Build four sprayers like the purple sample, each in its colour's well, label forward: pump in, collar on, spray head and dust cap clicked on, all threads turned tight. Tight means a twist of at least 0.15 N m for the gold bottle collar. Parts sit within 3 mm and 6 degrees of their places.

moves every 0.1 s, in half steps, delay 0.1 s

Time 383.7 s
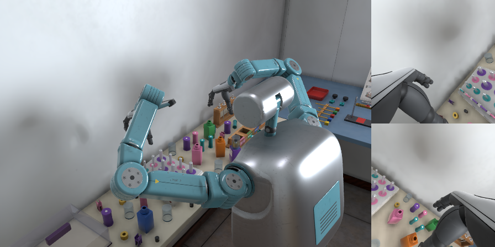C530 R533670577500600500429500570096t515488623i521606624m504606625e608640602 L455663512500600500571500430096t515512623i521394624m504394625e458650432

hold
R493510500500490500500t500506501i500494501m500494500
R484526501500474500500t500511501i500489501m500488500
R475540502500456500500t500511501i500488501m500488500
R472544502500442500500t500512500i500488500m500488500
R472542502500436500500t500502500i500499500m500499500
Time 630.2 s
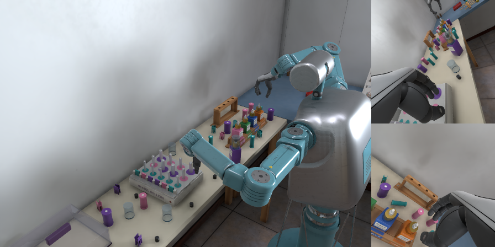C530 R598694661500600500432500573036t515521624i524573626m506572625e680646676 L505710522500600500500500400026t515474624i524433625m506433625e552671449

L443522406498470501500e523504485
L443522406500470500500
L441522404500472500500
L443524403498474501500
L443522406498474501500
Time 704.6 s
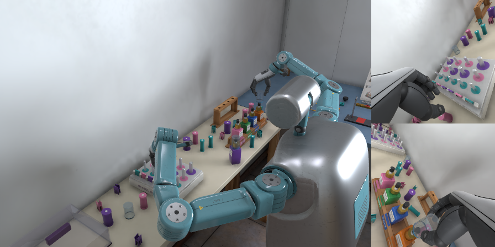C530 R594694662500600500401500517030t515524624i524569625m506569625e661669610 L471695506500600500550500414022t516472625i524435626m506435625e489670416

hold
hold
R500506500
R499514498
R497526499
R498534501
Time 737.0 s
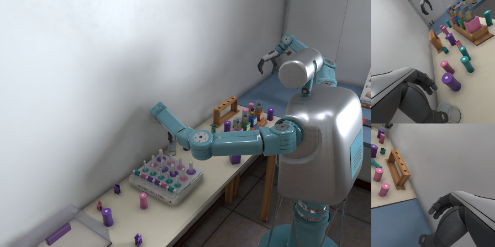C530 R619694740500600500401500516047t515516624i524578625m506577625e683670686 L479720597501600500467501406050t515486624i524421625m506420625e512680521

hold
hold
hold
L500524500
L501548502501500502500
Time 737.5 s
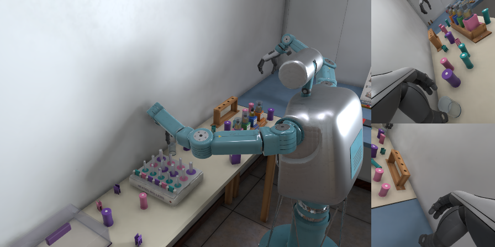C530 R619694740500600500401500516047t515516624i524578625m506577625e683670686 L477721597500600500466500406050t515486624i524421625m506420625e512680523

L501556502
L500546500
L502528499
L500510500
hold
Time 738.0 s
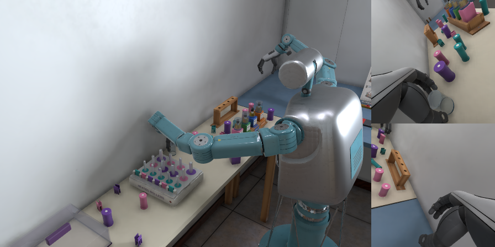C530 R619694740500600500401500516047t515516624i524578625m506577625e683670686 L477732597500600500466500406050t515486624i524421625m506420625e512685522

hold
Lt500496500i500503500m500503500
Lt500493500i500505500m500505500
Li500505500
Lt500495500i500505500m500505500
Lt500496500i500505500m500505500
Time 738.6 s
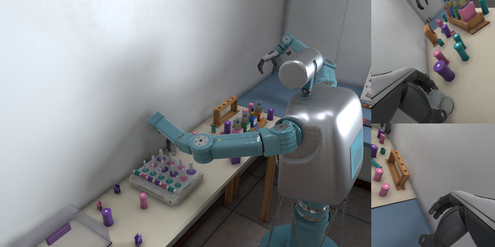C530 R619694740500600500401500516047t515516624i524578625m506577625e683670686 L477732597500600500466500406041t515481625i524425625m506424625e512685522

Lt500496500i500505500m500505500
Lt500496500i500505500m500505500
Lt500501500i499500500m500505500
Lt500497499i499502499m500501499
Lt501490498i499504499m500502499
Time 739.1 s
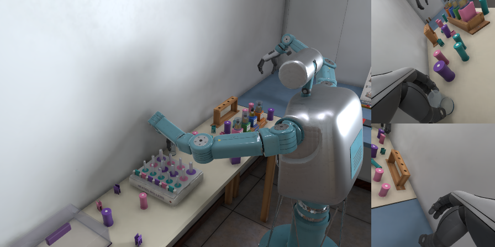C530 R619694740500600500401500516047t515516624i524578625m506577625e683670686 L477732597500600500466500406033t515478625i524430626m506431626e512685522

Lt501483496i499507498m500504498
Lt501488498i500506499m500504499
L500494500m500505499
L502466499t501489498
L506432501i499507499
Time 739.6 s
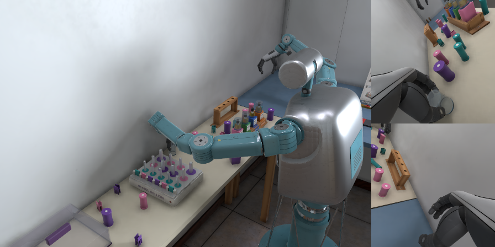C530 R619694740500600500401500516047t515516624i524578625m506577625e683670686 L477732597500600500466500406031t515476624i524430625m506430625e512685522

L520408508m500505498e494456494
L538404518500498500500t501488497e494452492
L562418528499494498500
L583440538499488498500t501487497
L595460545500484500500t501486497i499508498m500506498
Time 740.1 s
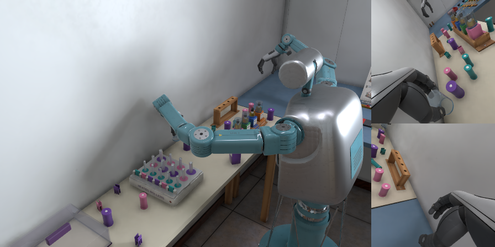C530 R619694740500600500401500516047t515516624i524578625m506577625e683670686 L485710600500600500468500405030t515476624i524430626m506431625e511676520

L600472546500482500500t501485497m500507498
L603478547502480499500
L604478549502478499500e501478516
L604478549501476497500m500506498
L604478549501476497500
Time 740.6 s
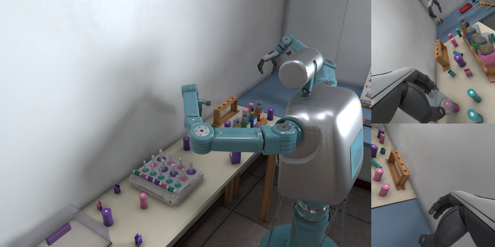C530 R619694740500600500401500516047t515516624i524578625m506577625e683670686 L511702613499600500485500401030t515476624i524431625m506431625e511671520

L601480548502474499500
L601478548502474499500
L603478547499474498500e519458572
L604478549499474498500
L603478547502476499500
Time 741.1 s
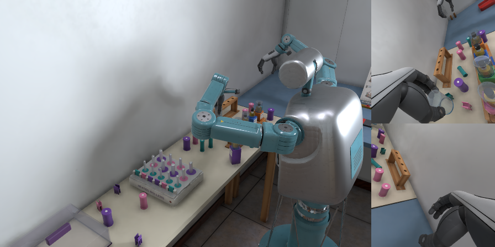C530 R619694740500600500401500516047t515516624i524578625m506577625e683670686 L538697626500600500507500400030t515476624i524431625m506431625e514663535

L603478547502478499500
L603478547502478499500
L602478550500480500500
L601478548500482500500e574460586
L599484545502486499500e575454570
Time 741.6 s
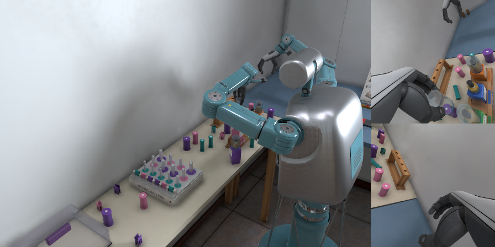C530 R619694740500600500401500516047t515516624i524578625m506577625e683670686 L566691639500600500528500404030t515476624i524431625m506431625e526653559

L574508532502492499500e561456546
L545532521e542466523
L518528509e519480507
L506512501500498500500t502485496e507494503
hold
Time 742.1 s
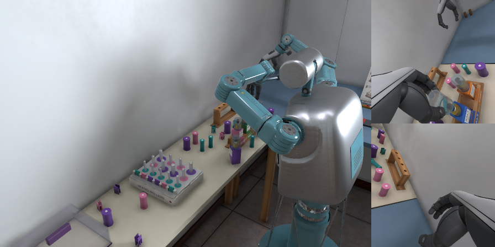C530 R619694740500600500401500516047t515516624i524578625m506577625e683670686 L582693646500600500534500406030t515476624i524431625m506431625e540644570

L500498500500500500500
hold
hold
L498508501
L498516501
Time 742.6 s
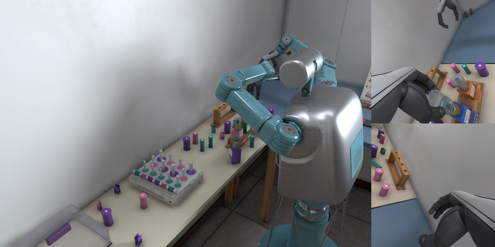C530 R619694740500600500401500516047t515516624i524578625m506577625e683670686 L582693646500600500535500406030t516476624i524430625m506431625e540644570

L500526500
L500534500
L500534500
L500530500
L500524500
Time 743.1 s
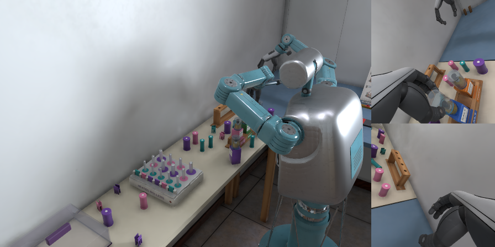C530 R619694740500600500401500516047t515516624i524578625m506577625e683670686 L582700646500600500535500406030t516476624i524430625m506431625e539647571

L502524499
L500522500
L500518500e494518502
L500510500
hold
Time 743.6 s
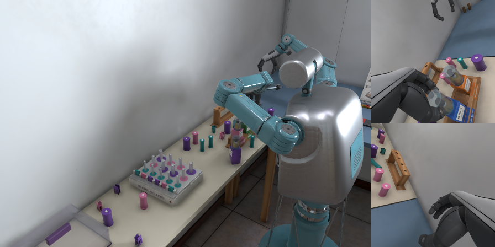C530 R619694740500600500401500516047t515516624i524578625m506577625e683670685 L582706646500600500535500406030t516476624i524430625m506431625e538651572

hold
L500504500t502481495i498511497m500508497
L500506500t503472491i498516496m500513496
L500510500t503470489i498516495m500513495
L500512500t504469489i498517495m499514495
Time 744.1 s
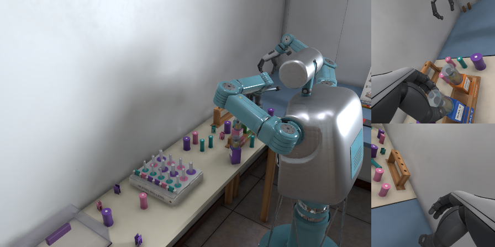C530 R619694740500600500401500516047t515516624i524578625m506577625e683670685 L582708646500600500535500406030t516476624i524431625m506431625e538652572

L500512500i497517495
L500512500e494520502
L500518500499500498500e492530503
L499522498e492532503
L501524497
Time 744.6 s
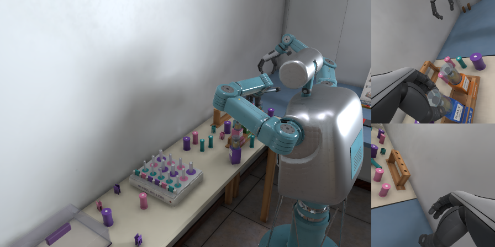C530 R619694740500600500401500516047t515516624i524578625m506577625e683670686 L582709647500600501535501406029t516476624i524431625m505432624e537656572

L501528497t503469489i498516495
hold
hold
L500514500
L500502500
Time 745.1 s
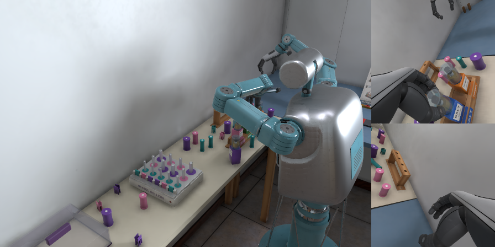C530 R619694740500600500401500516047t515516624i524578625m506577625e683670686 L582709646500600501535501406029t516476624i524431625m505432624e537657572

L500502500
hold
hold
L500500500
hold
hold
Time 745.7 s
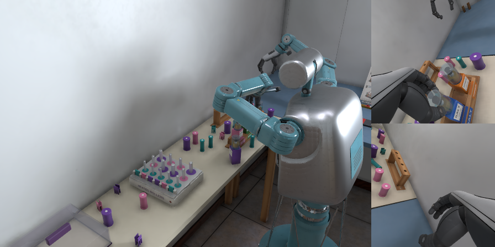C530 R619694740500600500401500516047t515516624i524578625m506577625e683670686 L582709646500600500535500406029t516476624i524431625m505431625e537657573

hold
L500502500t501481495i499510498m500509497
L500504500t500497500i500502500m500502500
L500504500500502500500t500501500i500499500m500499500
L499500498t500501500i500498500m500498500
L499476498t500501500i500498500m500498500
L496448493500498500500t500502500i500498500m500498500
L486432471t500508500i500493500m500493500
L475430447t500506500m501493500
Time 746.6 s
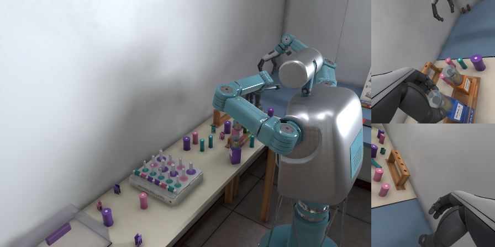C530 R619694740500600500401500516047t515516624i524578625m506577625e683670686 L582704646500600500535500406035t515479625i524428625m505429625e537655572

L467432436i500496500m501495500
L468436437e467464443
L477448451e477466455
L485464467
L492482484
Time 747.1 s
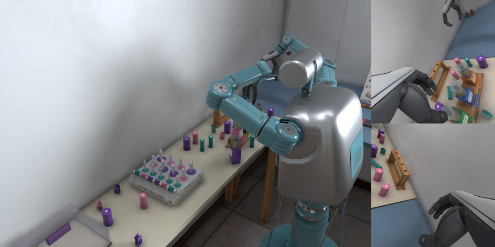C530 R619694740500600500401500516047t515516624i524578625m506577625e683670686 L575687631500600501535500406047t515484625i524422625m506422625e529646559

hold
L497500499
L500500500
hold
hold
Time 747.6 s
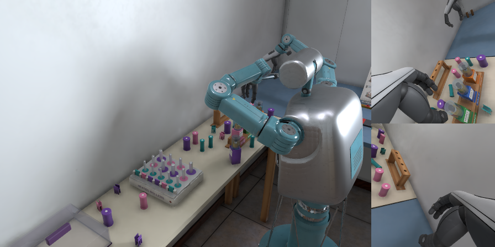C530 R619694740500600500401500516047t515516624i524578625m506577625e683670686 L574684629500600500535500406047t515484625i524422625m506422625e528645556

hold
hold
hold
hold
hold
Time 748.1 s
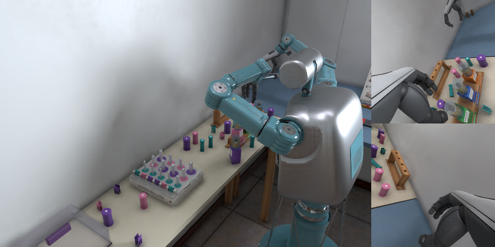C530 R619694740500600500401500516047t515516624i524578625m506577625e683670686 L574684629500600500535500406047t515484625i524422625m506422625e528645557

done
